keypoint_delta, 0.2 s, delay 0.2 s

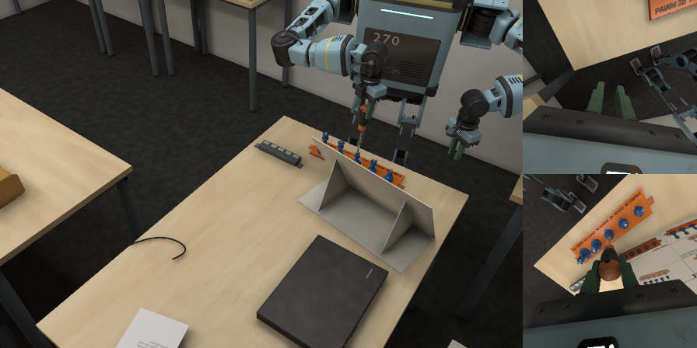R 352 904 1258, 1 100 0, 49 -1 -87, 31. L 674 1032 1196, 0 100 1, -39 -1 92, 21. Base. Camera 1898, 0 69 73, 100 0 0

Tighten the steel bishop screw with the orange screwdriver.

R500495502517501469486501524 L500500500 B500500500
